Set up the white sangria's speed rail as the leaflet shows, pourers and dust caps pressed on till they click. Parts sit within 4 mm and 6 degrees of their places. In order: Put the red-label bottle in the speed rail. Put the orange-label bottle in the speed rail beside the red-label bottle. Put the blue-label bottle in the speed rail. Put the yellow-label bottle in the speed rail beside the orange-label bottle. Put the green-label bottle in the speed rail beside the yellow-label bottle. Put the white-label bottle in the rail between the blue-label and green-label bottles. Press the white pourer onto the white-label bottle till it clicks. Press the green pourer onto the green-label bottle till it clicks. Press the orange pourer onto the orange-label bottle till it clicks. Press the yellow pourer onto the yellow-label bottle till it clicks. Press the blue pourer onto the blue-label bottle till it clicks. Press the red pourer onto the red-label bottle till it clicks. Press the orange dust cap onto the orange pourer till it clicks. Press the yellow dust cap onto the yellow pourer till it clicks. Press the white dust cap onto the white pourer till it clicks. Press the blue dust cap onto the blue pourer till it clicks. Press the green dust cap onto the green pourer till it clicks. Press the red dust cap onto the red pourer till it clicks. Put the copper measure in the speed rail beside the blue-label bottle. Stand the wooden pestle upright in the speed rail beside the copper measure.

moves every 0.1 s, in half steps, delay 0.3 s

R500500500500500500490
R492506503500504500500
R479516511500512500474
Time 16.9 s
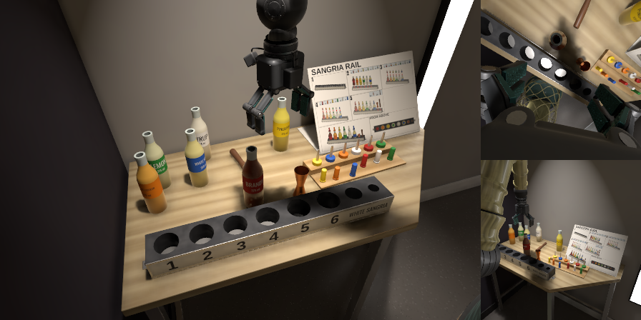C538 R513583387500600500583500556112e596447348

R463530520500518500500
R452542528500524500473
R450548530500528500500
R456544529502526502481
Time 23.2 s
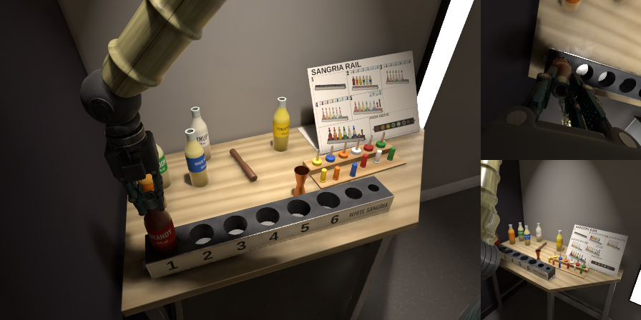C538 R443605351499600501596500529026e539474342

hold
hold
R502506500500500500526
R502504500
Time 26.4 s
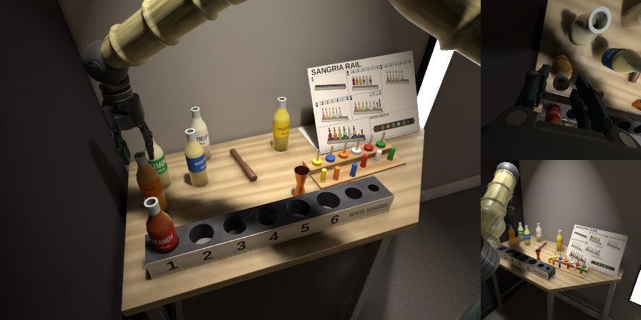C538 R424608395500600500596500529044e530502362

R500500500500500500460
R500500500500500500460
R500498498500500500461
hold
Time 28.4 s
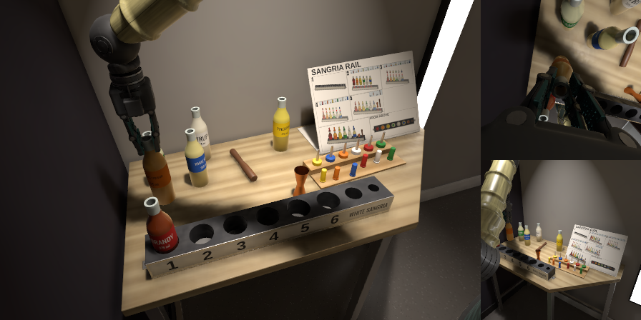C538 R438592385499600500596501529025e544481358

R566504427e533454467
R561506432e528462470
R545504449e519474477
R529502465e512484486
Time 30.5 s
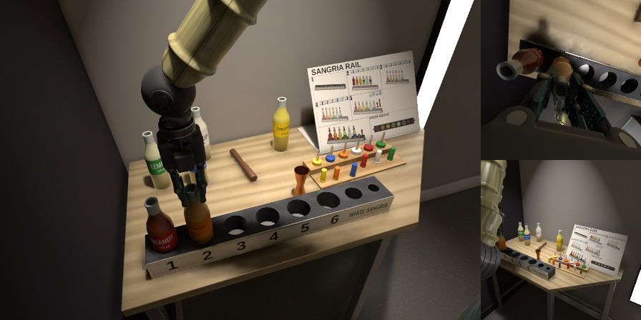C538 R464608357500600500596500529025e552466347

hold
hold
R502504500500500500527
hold
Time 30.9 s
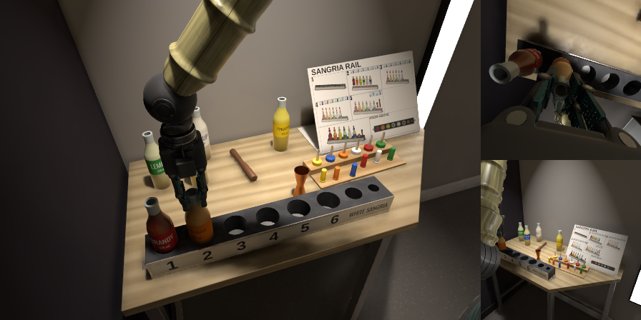C538 R464610357500600500596500529025e550468348

R500500500
R500492500500500500505
R500470500
R500448502
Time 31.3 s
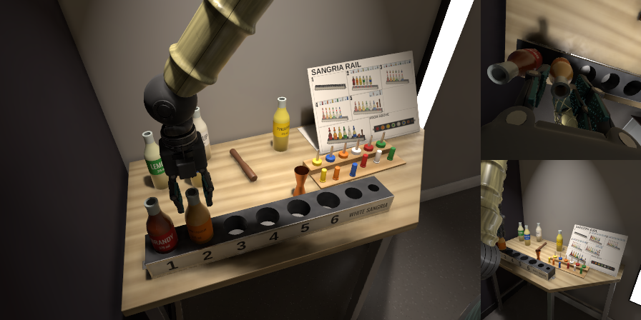C538 R464611357500600500596500529053e550468348

R496430517
R493424537
R488438567e531500534
R485462587
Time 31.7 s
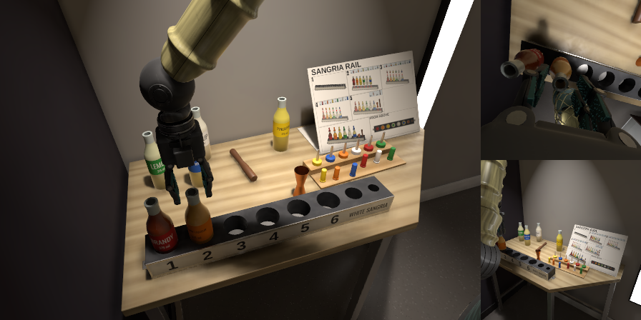C538 R464603358500600500596500529054e553465347

R480482598
R481494600
R483504600e494542552
R481510600e490548552
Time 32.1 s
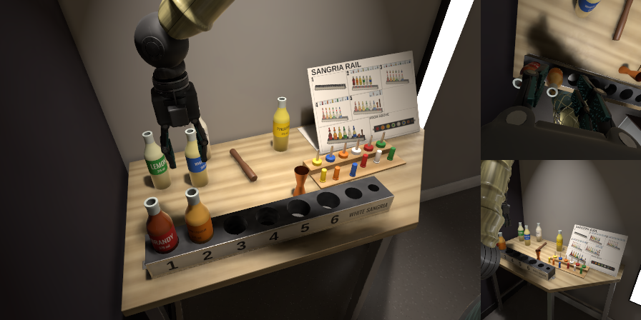C538 R461591374500600500596500529054e560464353

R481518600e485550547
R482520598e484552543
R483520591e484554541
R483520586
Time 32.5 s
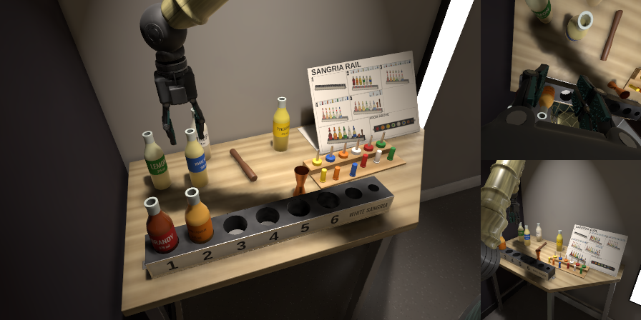C538 R457592396500600500596500529054e559473364

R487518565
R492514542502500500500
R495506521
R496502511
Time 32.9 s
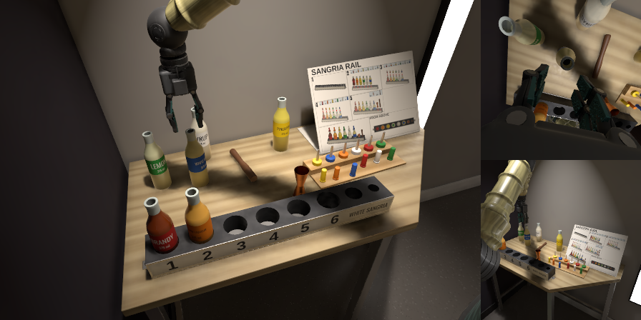C538 R454596414500600499596500529054e555486374

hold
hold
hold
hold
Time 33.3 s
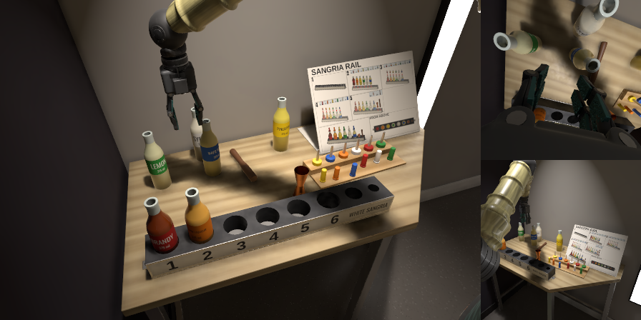C538 R453598421500600500596500529054e553490376

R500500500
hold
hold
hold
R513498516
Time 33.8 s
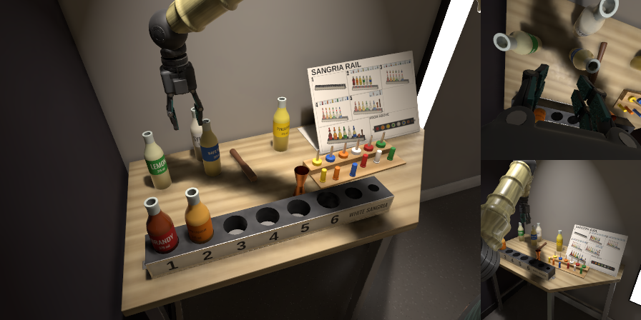C538 R453598421500600500596500529054e553490376

R525496535
R535498547
R540500551e531508530
R530500538e526508524
R520502525e514504514
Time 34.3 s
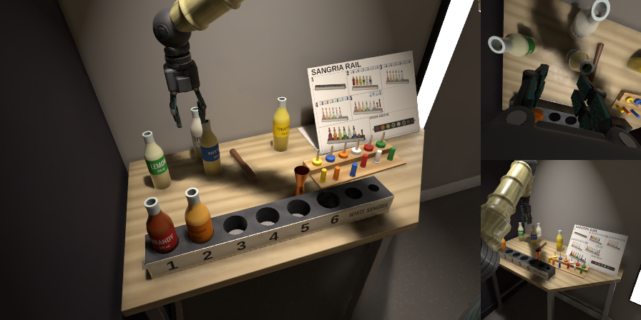C538 R455598425500600500596500529054e555490378

R512502512e505502505
R507500507
R503500504
hold
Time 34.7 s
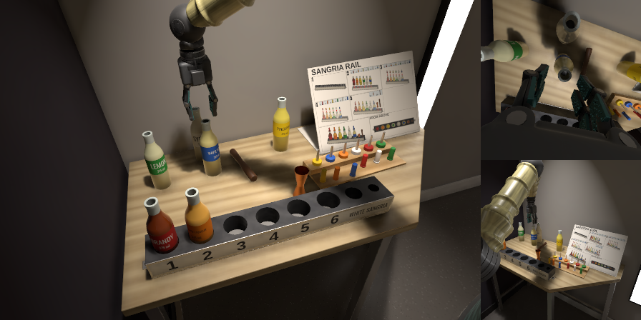C538 R462598433500600500596500529054e560491382

hold
hold
hold
R500528500
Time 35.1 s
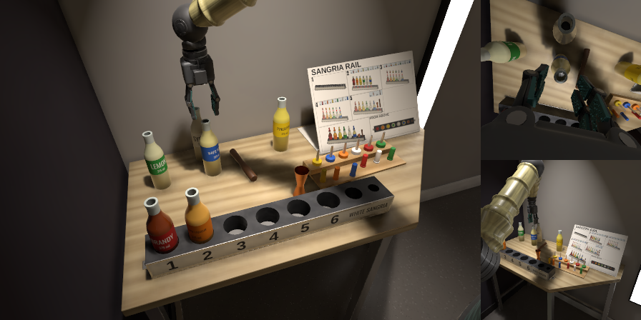C538 R463598435500600500596500529054e561492383

R500554500500500500490
R498562500
R500552502
R500528500
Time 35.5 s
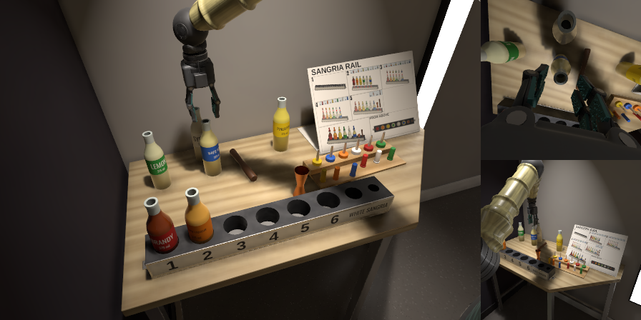C538 R463603434500600500596500529054e560492383

hold
hold
R500500498500500500460
R500500500500500500460
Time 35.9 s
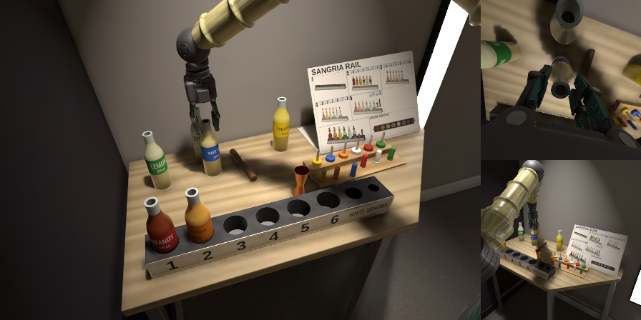C538 R463612435500600500596500529044e558497385

R500500500500500500460
R500500500500500500470
hold
hold
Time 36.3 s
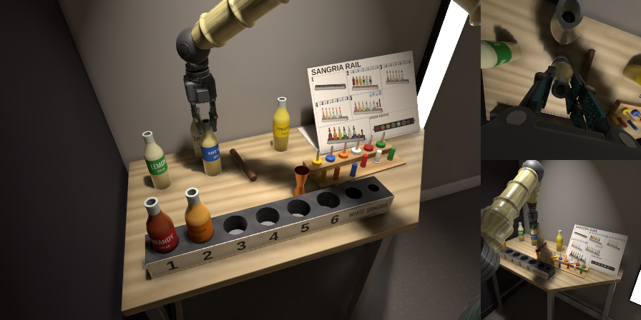C538 R463612435500600500596500529026e558497385

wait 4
R502476498
R506450489
R521434463e534444483
R537432436
R549446422
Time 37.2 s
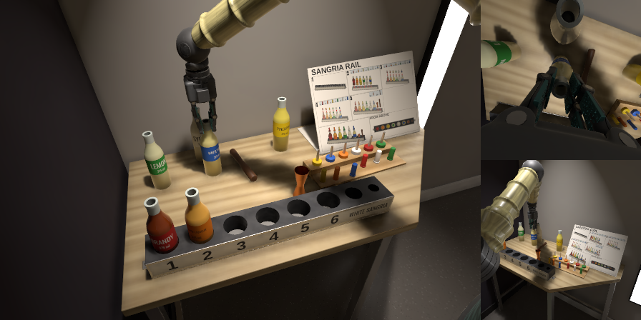C538 R463611435500600500596500529026e558496384

R552462415
R554476413e546436467
R558478416
R567480421
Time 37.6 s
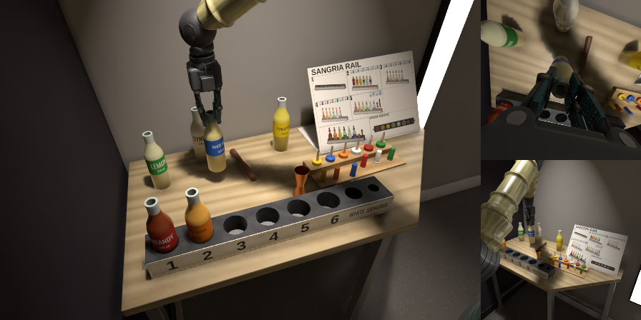C538 R470598423499600501596500529026e567481378

R574482428
R582484437e563452472
R589484446
R594486455
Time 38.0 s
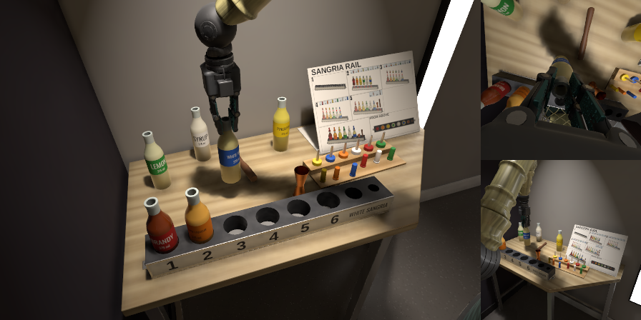C538 R483594404499600501596500529026e577467370

R597488461
R598488469e576470482
R599490475
R602492477
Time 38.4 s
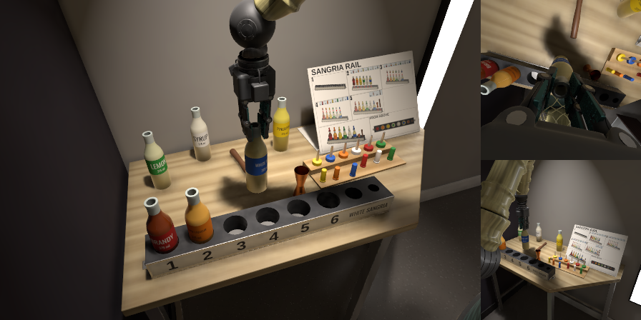C538 R502592392499600501596500529026e592457363

R600494479
R596494479e580486484
R590498480e575490485
R569502486e555494488
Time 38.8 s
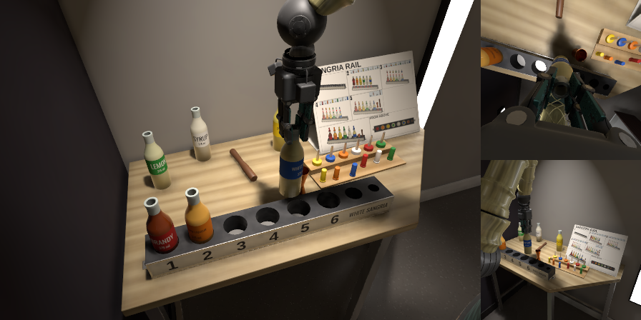C538 R524590386499600501596500529026e609450358

R545502489e533498493
R521504495e514500496
R510504499e502502498
Re500502500
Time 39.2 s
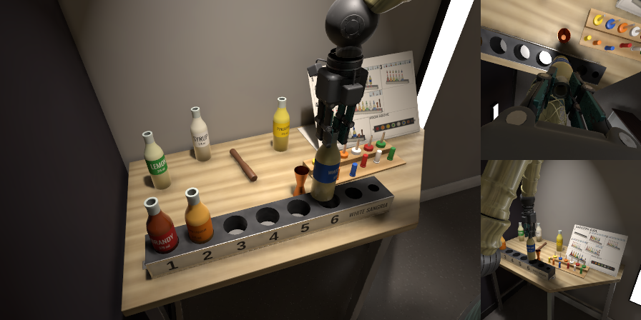C538 R543591382500600501596500529026e624447354

hold
hold
hold
hold
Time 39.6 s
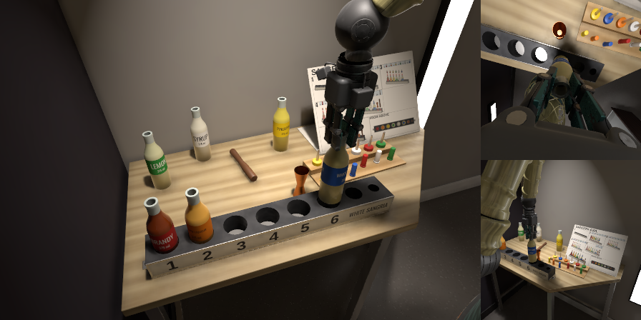C538 R547592382500600500596500529026e626447354

hold
R500510500
R500524502500500502500
R500534502
R500540500
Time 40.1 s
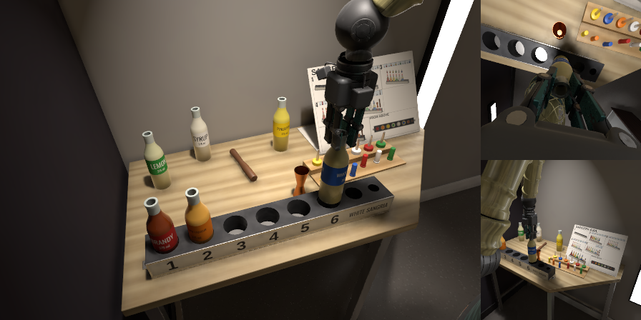C538 R547592382500600500596500529026e626447354

R500548498
R500552498
R500542498
R500524500
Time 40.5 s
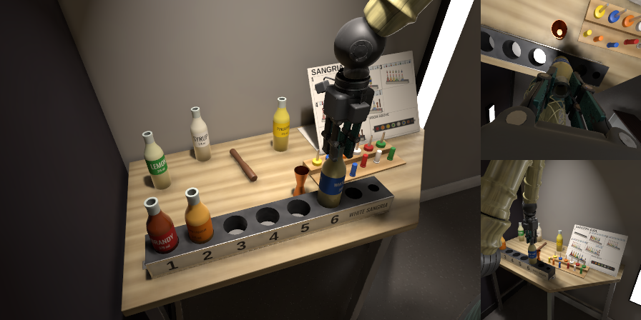C538 R547602382499600501596501529026e619449357

R502506500
R502500498
hold
hold
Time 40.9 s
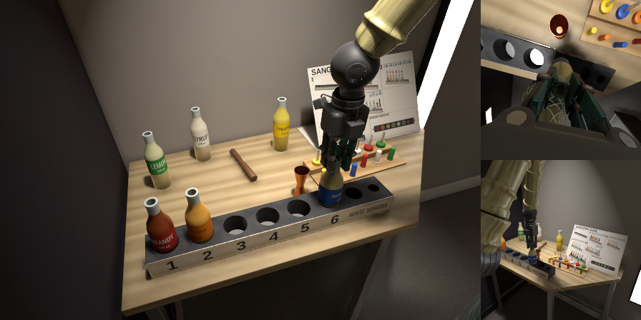C538 R547610382499600500596500529026e610451360

R500502500498500500526
hold
R500500500500500500500
R498492500500500500508
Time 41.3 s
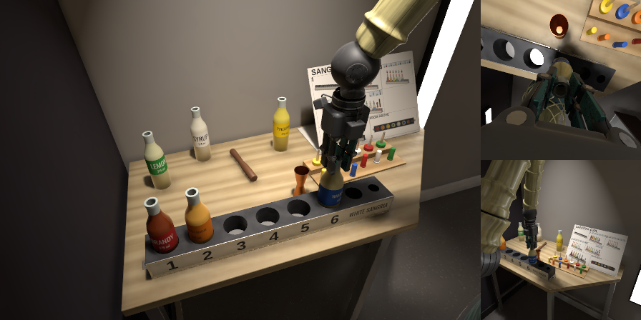C538 R547610382499600501596501529026e610451360

R498472498e529494494
R500450502e548488485
R497432519e560488485
R490426538e558496495
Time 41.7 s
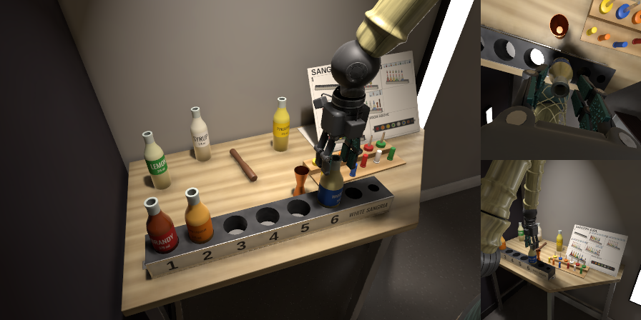C538 R546609382499600500596501529055e611451361

R481444564e537510515
R474468585500500498500e513522534
R470486596e497530545
R470494598e487532546
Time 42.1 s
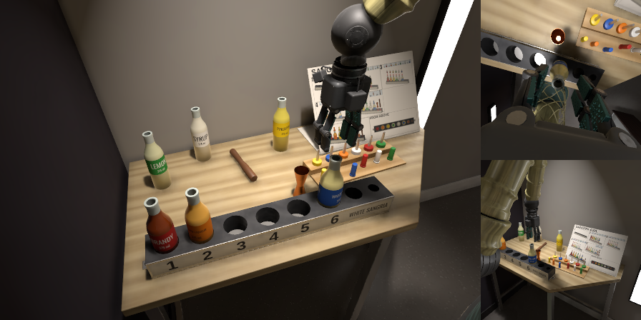C538 R545594388499600500596501529055e623449358

R472500595e481534547
R472504595e477536548
R470508598e475540548
R470510598e473542547
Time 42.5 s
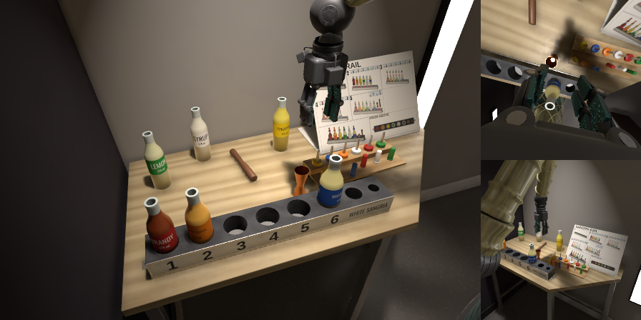C538 R539591409500600500596501529055e624455367

R472512595e470542545
R472512595e468544545
R472514595e466548544
R472514595e466550542
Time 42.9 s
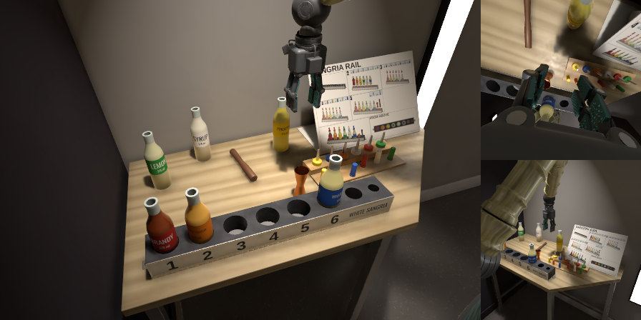C538 R534593428500600499596500529055e619465378

R471514591502500500500e466552540
R474512583
R481510564
R486506541
